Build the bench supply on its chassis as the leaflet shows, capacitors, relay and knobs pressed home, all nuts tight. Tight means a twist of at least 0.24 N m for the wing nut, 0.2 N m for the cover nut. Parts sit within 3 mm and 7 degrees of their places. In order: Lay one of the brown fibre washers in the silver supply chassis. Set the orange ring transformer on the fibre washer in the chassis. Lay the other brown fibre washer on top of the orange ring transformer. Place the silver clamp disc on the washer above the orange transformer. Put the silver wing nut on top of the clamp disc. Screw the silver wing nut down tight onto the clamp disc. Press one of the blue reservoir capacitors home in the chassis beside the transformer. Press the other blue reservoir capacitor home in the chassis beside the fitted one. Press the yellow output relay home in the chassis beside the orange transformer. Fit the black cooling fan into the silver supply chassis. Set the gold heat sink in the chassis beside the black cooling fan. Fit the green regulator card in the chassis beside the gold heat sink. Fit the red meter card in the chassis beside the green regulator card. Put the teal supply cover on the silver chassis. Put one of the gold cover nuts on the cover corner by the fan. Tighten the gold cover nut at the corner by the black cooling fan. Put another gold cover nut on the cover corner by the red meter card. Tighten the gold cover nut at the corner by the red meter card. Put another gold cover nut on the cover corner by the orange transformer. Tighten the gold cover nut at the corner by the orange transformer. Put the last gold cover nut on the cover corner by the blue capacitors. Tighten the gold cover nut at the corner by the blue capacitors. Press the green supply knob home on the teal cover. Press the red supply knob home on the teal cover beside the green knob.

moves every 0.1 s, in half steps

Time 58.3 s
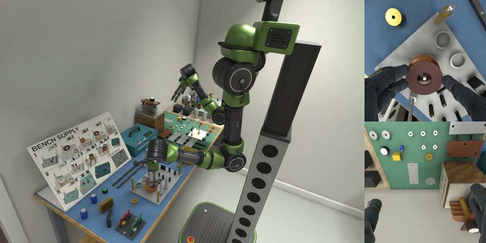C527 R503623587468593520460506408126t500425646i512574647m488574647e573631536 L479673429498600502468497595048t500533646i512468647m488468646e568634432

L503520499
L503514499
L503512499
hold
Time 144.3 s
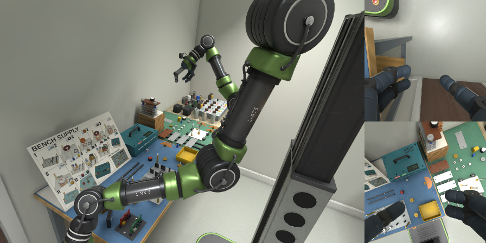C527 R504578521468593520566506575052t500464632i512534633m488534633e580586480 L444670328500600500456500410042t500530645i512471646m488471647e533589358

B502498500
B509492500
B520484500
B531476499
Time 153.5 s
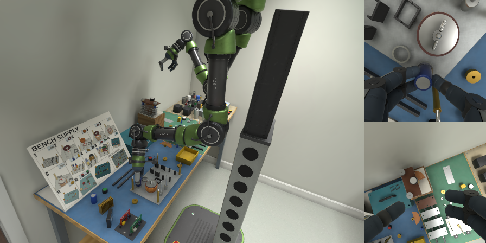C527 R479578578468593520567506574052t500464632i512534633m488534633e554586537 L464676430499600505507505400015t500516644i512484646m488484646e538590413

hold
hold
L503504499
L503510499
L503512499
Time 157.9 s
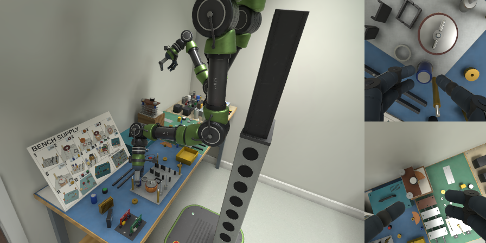C527 R479578578468593520567506574052t500464632i512534633m488534633e554586537 L464673430498600505507505400030t500524645i512477646m488477647e539590413

L503454499
L501464498
hold
hold
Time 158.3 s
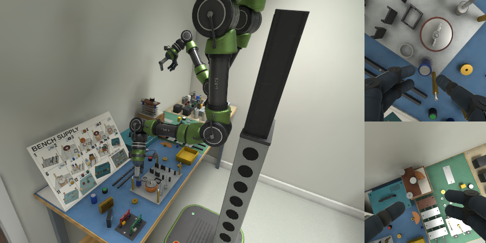C527 R479578578468593520567506574052t500464632i512534633m488534633e554586537 L464668430498600505507505400030t500524645i512477646m488477647e541589412

hold
hold
L496482495500506500500t500505500i500495500m500495500
L485468489498514499500t500506500i500494500m500494500
L456466473497534501500
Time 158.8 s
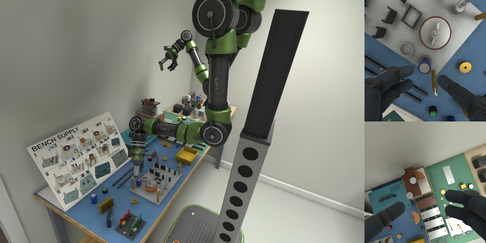C527 R479578578468593520567506574052t500464632i512534633m488534633e554586537 L463665430499600505504505400037t500528645i512474646m488474647e541589412

L424476455496554502500
L395488438496570502500
L382498429495578502500
L377508426495584502500
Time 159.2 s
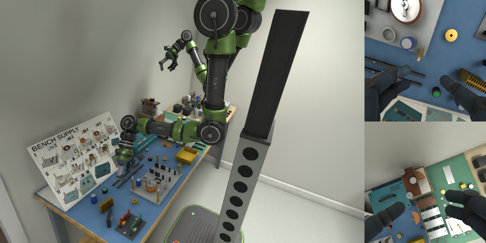C527 R479578578468593520567506574052t500464632i512534633m488534633e554586537 L449663422500600504471504404042t500530645i512471646m488471647e536590416

L378518424494586503500
L381526426494584503500
L388530430494578503500
L408528443496564502500
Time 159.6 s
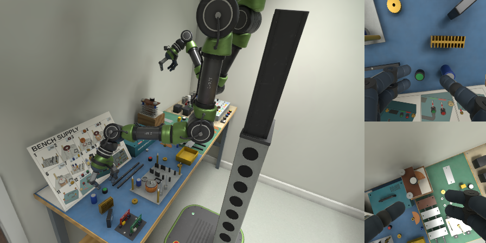C527 R479578578468593520567506574052t500464632i512534633m488534633e554586537 L429666410501600501432502427042t500530645i512471646m488471647e525591418

L431522459498548503500
L459514475498528503500
L482506487499514502500
hold
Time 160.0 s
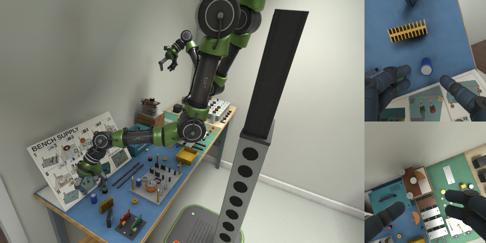C527 R479578578468593521567506574052t500464632i512534633m488534633e554586537 L420669405500600500418500443042t500530645i512471646m488471647e518590418

hold
hold
hold
L499516497
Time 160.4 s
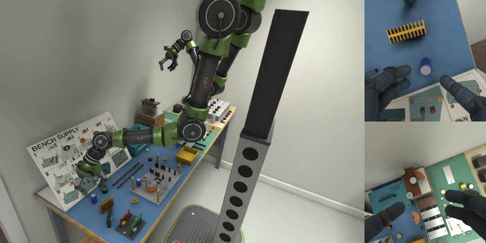C527 R479578578468593520567506574052t500464632i512534633m488534633e554586537 L420670405500600500417500444042t500530645i512471646m488471647e518590418

L498532496
L498544496499502502500
L499546497
L503540499
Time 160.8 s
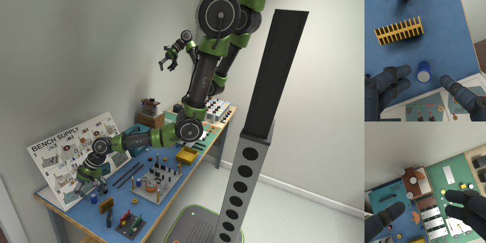C527 R479578578468593520567506574052t500464632i512534633m488534633e554586537 L420676405500600500417500444042t500530645i512471646m488471647e516590418

L503532499502500501500
hold
hold
hold
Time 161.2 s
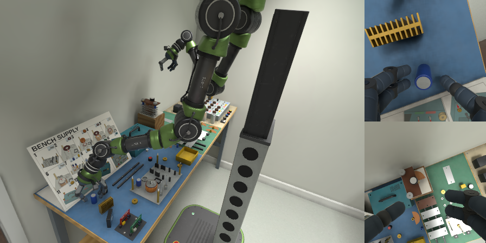C527 R479578578468593521567506574052t500464632i512534633m488534633e554586537 L420679405500600500417500444042t500530645i512471646m488471647e514590418

hold
L503500499t500496500i500504500m500504500
Li500505500m500505500
Lt500496500m500505500
Lt500496500i500505500m500505500
Lt500496500i500505500m500505500
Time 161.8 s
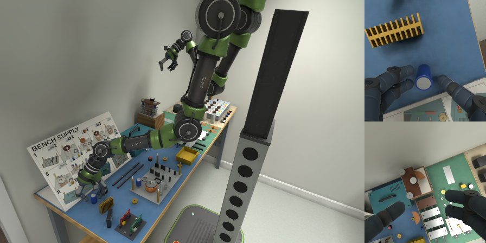C527 R479578578468593521567506574052t500464632i512534633m488534633e554586537 L420680405500600500417500444032t500526645i512476646m488476647e514590418

Lt500496500i500505500m500505500
Lt500496500i500505500m500505500
Lt500496500i500505500m500505500
Lt500496500i500505500m500505500
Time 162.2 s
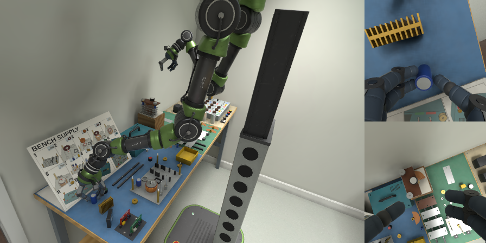C527 R479578578468593521567506574052t500464632i512534633m488534633e554586537 L420680405500600500417500444022t500521645i512482646m488482647e514590418

Lt500496500i500505500m500505500
Lt500501500i500505500m500502500
Lt500491497i500506498m500507498
Lt500481492i500513494m500514494
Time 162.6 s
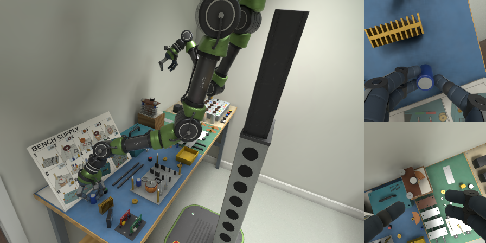C527 R479578578468593521567506574052t500464632i512534633m488534633e554586537 L420680405500600500417500444017t500519645i512485647m488485647e514590418

Lt500474487i500518491m500519491
Li500519491m500519491
Li500520491m500520491
Lt500477489
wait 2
